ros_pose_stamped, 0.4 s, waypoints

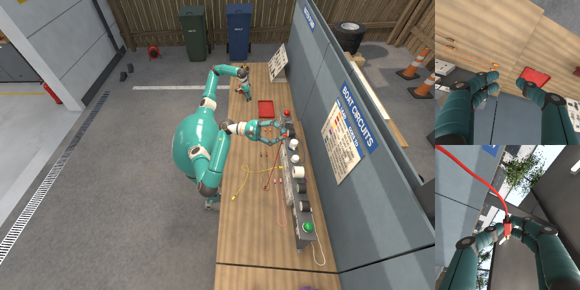R 445 -388 1587, 94 -30 17, 2 53 85, 9, tips 0 -14 145, 12 13 146, -12 12 146. L 337 370 1155, 21 7 -97, -35 94 -1, 28, tips 0 23 145, 12 -22 146, -12 -22 146. Base. Camera 278 -928 2197, -11 61 -78, 99 8 -7
right_pose: {position: {x: 0.4447, y: -0.3883, z: 1.5865}, orientation: {x: 0.402, y: 0.505, z: 0.268, w: 0.715}}
right_gripper: {position: 0.0090}
right_thumb: {thumb_x: 0.0000, thumb_y: -0.0137, thumb_z: 0.1449}
right_index: {index_x: 0.0115, index_y: 0.0128, index_z: 0.1463}
right_middle: {middle_x: -0.0115, middle_y: 0.0121, middle_z: 0.1463}
left_pose: {position: {x: 0.3369, y: 0.3704, z: 1.1548}, orientation: {x: -0.175, y: 0.978, z: 0.017, w: 0.111}}
left_gripper: {position: 0.0281}
left_thumb: {thumb_x: 0.0000, thumb_y: 0.0231, thumb_z: 0.1452}
left_index: {index_x: 0.0115, index_y: -0.0221, index_z: 0.1463}
left_middle: {middle_x: -0.0115, middle_y: -0.0221, middle_z: 0.1463}
base: {forward: 0.0000, left: 0.0000, turn_left: 0.000}

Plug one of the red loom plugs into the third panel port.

right_pose: {position: {x: 0.4440, y: -0.3761, z: 1.5852}, orientation: {x: 0.396, y: 0.506, z: 0.278, w: 0.715}}
right_gripper: {position: 0.0000}
right_thumb: {thumb_x: 0.0000, thumb_y: 0.0059, thumb_z: 0.1354}
right_index: {index_x: 0.0115, index_y: -0.0023, index_z: 0.1394}
right_middle: {middle_x: -0.0115, middle_y: -0.0048, middle_z: 0.1384}
left_pose: {position: {x: 0.3369, y: 0.3704, z: 1.1547}, orientation: {x: -0.175, y: 0.978, z: 0.017, w: 0.111}}
left_gripper: {position: 0.0285}
left_thumb: {thumb_x: 0.0000, thumb_y: 0.0226, thumb_z: 0.1448}
left_index: {index_x: 0.0115, index_y: -0.0224, index_z: 0.1464}
left_middle: {middle_x: -0.0115, middle_y: -0.0224, middle_z: 0.1464}
base: {forward: 0.0000, left: 0.0001, turn_left: 0.000}
